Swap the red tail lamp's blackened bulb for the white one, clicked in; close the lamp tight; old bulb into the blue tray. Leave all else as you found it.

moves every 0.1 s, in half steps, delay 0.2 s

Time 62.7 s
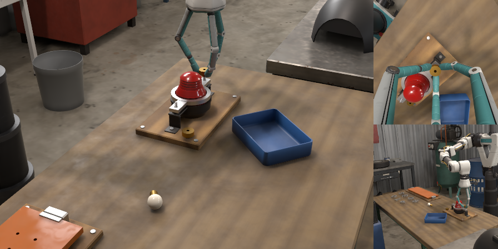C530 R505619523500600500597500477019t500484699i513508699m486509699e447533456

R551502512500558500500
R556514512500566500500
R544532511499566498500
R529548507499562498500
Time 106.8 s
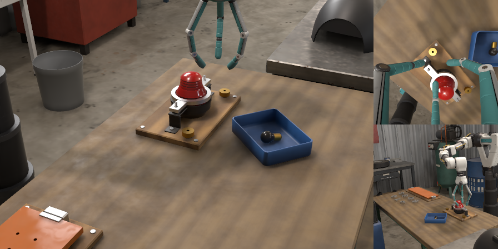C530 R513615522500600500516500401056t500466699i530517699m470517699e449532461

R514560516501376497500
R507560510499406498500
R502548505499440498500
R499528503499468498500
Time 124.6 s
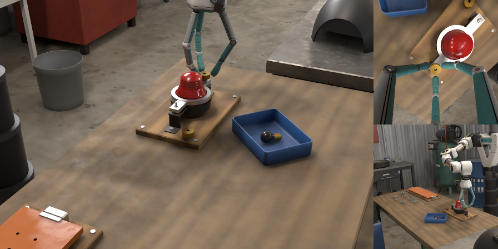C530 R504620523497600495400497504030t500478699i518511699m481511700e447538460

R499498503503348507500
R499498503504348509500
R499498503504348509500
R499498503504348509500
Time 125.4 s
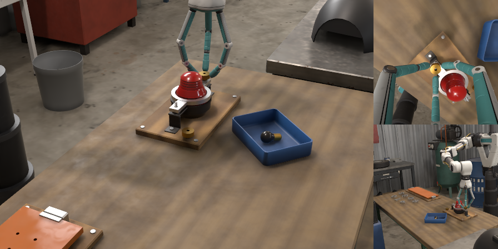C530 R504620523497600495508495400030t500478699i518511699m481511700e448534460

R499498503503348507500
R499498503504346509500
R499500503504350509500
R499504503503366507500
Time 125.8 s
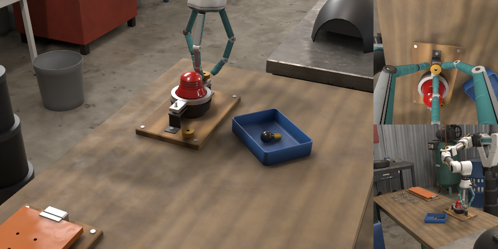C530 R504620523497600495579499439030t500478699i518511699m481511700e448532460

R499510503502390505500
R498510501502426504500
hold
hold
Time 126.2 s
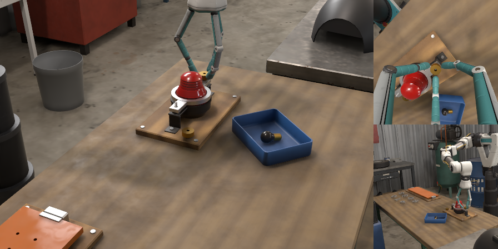C530 R504621523497600494600503506030t500478699i518511699m481511700e449532460

hold
hold
hold
Rt500505500i496498500m505498500
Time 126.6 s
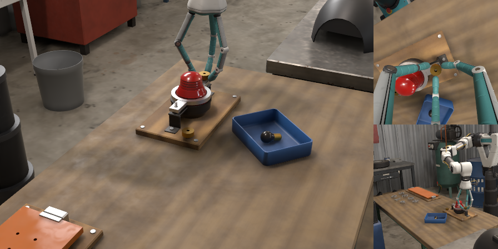C530 R504622522497600495598504517030t500478699i518511699m481511700e449532460

hold
Rt500505500i496498500m504498500
Rt500499500i501500500m504497500
Rt500502499i498499499m502499499
Rt500508498i490494497m509495497
Rt500513496i484491495m515491494
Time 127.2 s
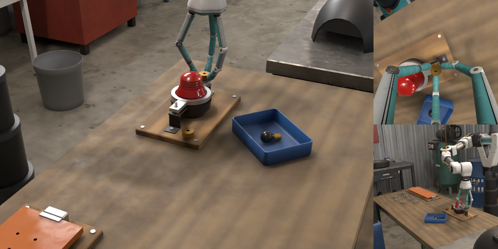C530 R504622522497600495598504517021t500483699i515509699m486508699e449532460

hold
R499498503499520498500i486492495m515491494
R499498503498556496500e498512501
R499498503498596495500
R499498503497628493500
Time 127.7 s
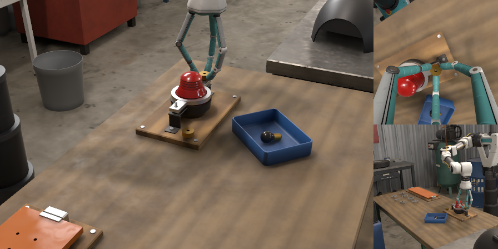C530 R504622522497600495600503501020t500484699i515508699m487508699e448532460

R499498503497646493500
R499498503496654491500i485494495m514490494
R499498503494656492500
R499498503494656492500
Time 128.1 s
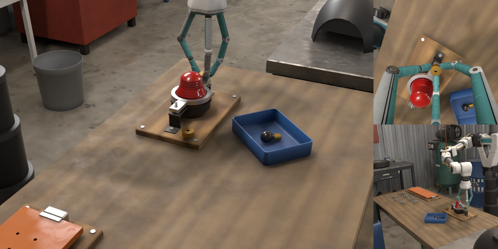C530 R504622523497600495579499438019t500484699i515508699m487508699e448534460

R499498503496658491500
R499498503496658491500
R498498501496658491500
R499498503494658492500
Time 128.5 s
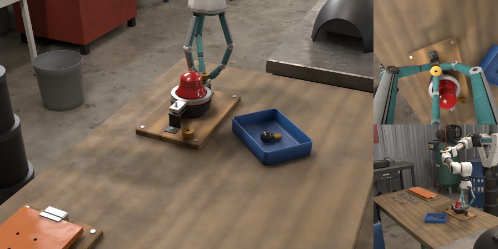C530 R504622523497600495493495400019t500484699i515508699m486508699e448536460

R499498503494658492500
R499498503494658492500t500510497i484494494
R498498501496658491500e497520503
R496498502496658491500
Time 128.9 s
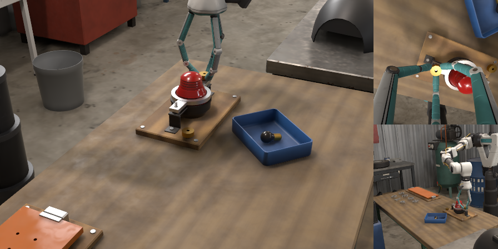C530 R504622523497600495426494433020t500484699i515509699m486509699e448537460

R496500502496658491500
R497498503494658492500
R497498503494658492500
R497498503494658492500
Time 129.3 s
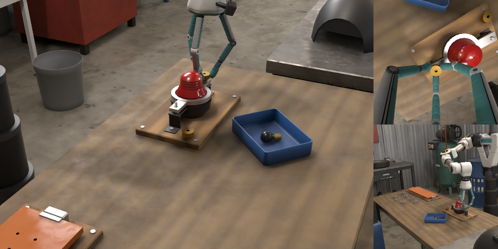C530 R504622523498600495403499524020t500484699i515509699m486508699e447540460

R497498503496658491500
R499498503496658491500t500511497i483494494
R499500503497658493500t500510497i484495494
R499500503497658493500
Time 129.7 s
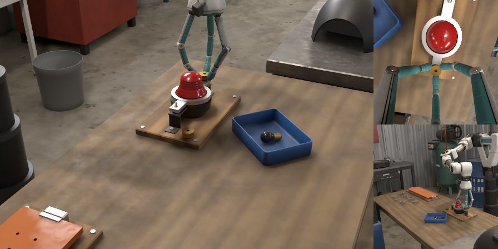C530 R504622522498600495456504589020t500484699i514509699m486508699e446542460

R499498503497632493500
R499498503496586495500
hold
hold
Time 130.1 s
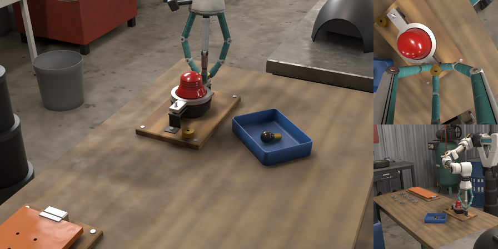C530 R504622522498600494520506598020t500484699i514509699m486508699e445544461

R499498503500504500500
hold
Rt500508497i488496496m511493496
Rt500503499i496499499m504498499
R499496503500496500500t500499500i501500500m499500500
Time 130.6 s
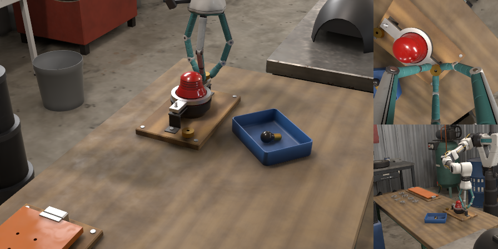C530 R504622523498600494524506597020t500483699i514509699m486508699e445545461

R499490503501472502500t500499500i501501500m499501500
R499486503502442504500t500498500i501501500m499501500
R499488503502404505500t500498500i502501500m498501500
R499492503503378507500t500498500i502501500
R499496503503360507500t500499500e503492501
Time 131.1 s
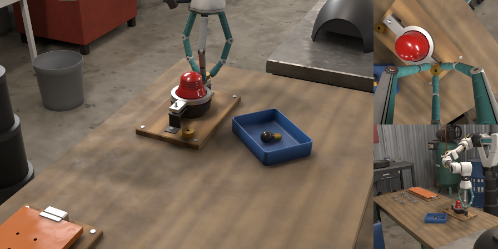C530 R504621523497600495506505600025t500481699i516510699m484509699e446543461

R498498501503352507500m499501500
R497498503503348507500t500499500i501500500m499501500
R498498501503348507500m499501500
R499498503503348507500
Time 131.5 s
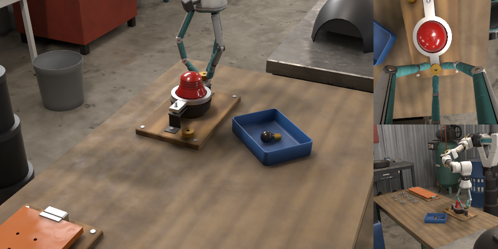C530 R504620523497600495428502569029t500479699i518511699m482510699e446541460

R499498503504348509500
R499498503504348509500
R497498503504348509500
R499498503503348507500
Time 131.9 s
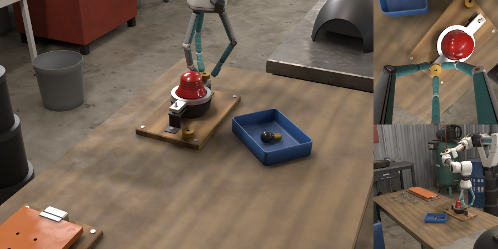C530 R504620523497600495400497493030t500478699i518511699m482511699e447538460

R499498503505348506500
R499498503504348509500
R498498501504348509500
R499498503504348509500
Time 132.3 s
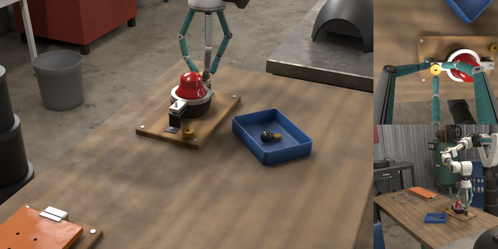C530 R504620523498600495431494428030t500478699i518511699m482511699e448536460

R499498503506348508500
R499498503506346508500
R498498501503346507500
R499498503503348507500
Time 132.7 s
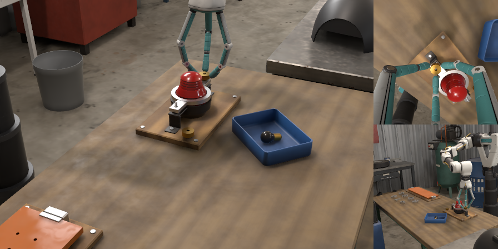C530 R504620523497600495508495400030t500478699i518511699m482511699e448534460

R499498503503348507500
R499498503504348509500
R499498503504350509500
R499504503503366507500
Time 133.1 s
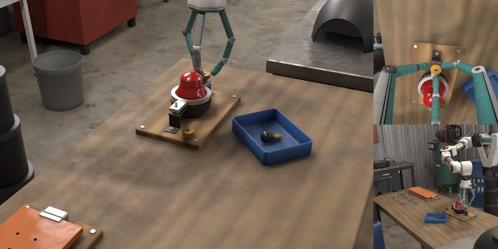C530 R504620523498600494580499439030t500478699i518511699m482511699e448532460

R499510503502388505500
R498512501502426504500
hold
hold
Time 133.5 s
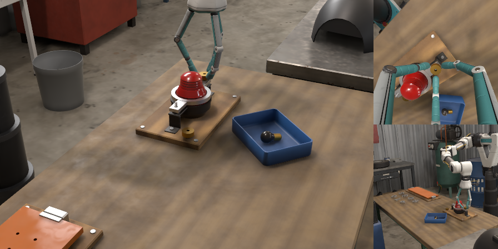C530 R504621523498600494600503506030t500478699i518511699m482511699e449532460

hold
hold
hold
Rt500504500i496498500m504498500
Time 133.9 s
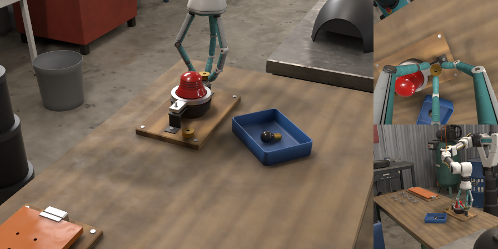C530 R504622522497600495598504517030t500478699i518511699m482511699e449532460

hold
Rt500504500i496498500m504497500
Rt500504500i496497500m500499500
Rt500504500i500499500
Rt500505498i493496497m508496497
R499498503t500509496i486492494m515492494
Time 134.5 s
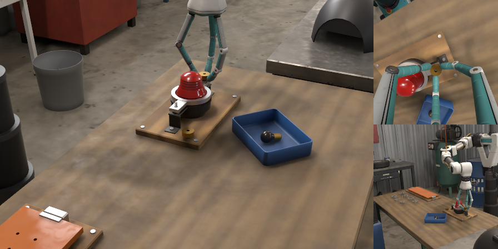C530 R504622522497600495598504517020t500484699i514509699m485509699e449532460

Rm514492495
R499498503500520500500t500510497i485491495m515491495
R497496503498556496500i486492495e499510503
R497496503498596495500
R497496503497626493500i485492495
R497498503497642493500
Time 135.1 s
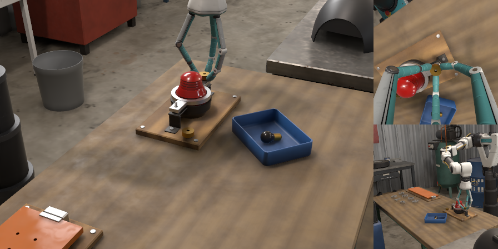C530 R504622522497600495600503501020t500484699i514508699m486509699e448533460

R499498503497650493500t500511497i484492494m515490494
R499498503494654492500i483491494m516490494
R499496503494654492500t500511496i483491493
R500496504494654492500t500512496m516490493
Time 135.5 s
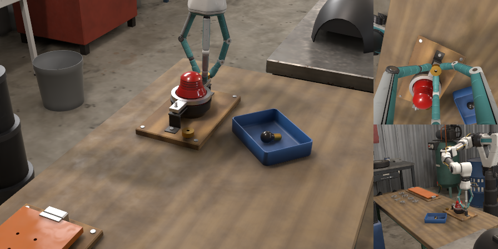C530 R504622522497600495573499431020t500484699i514508699m486509699e448535460

R499496503496654491500i482491493m517489493
R499496503496656491500
R499496503496656491500t500512496i481490492
R499496503496656491500m518488492e496520502
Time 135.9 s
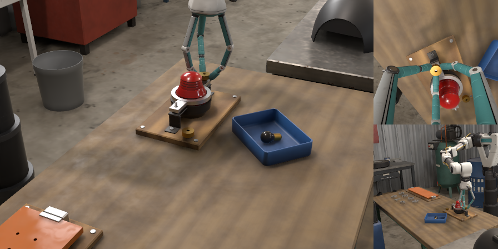C530 R504622523497600495497495400019t500484698i514508699m486509699e448536460

R499496503494656492500t500513496i480490492
R499496503494656492500m519488492
R499496503494656492500i479489491
R498496501494654492500t500514496
